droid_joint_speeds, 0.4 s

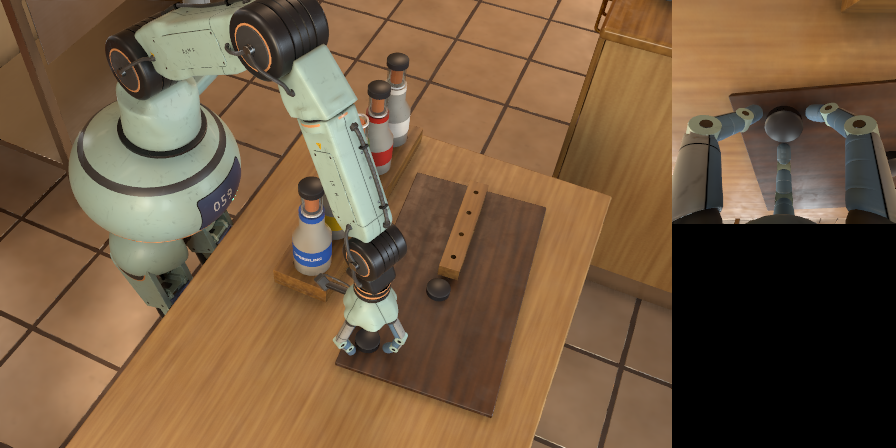R joints 17 48 100 3 27 -80, 483 -148 24, 0 0 -100, 49 87 0, 57, tips 0 -36 146, 32 18 146, -32 18 146. Torso joints 318. Base. Camera 725 -801 1145, -28 59 -76, 90 44 1

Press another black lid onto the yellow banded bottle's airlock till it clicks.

[0.00, 0.00, 0.00, 0.00, 0.00, 0.00, 0.82, 0.000, 0.025, -0.004, -0.024, -0.014, -0.005, 0.025, -0.014, -0.005, 0.000, 0.000, 0.000, 0.000]
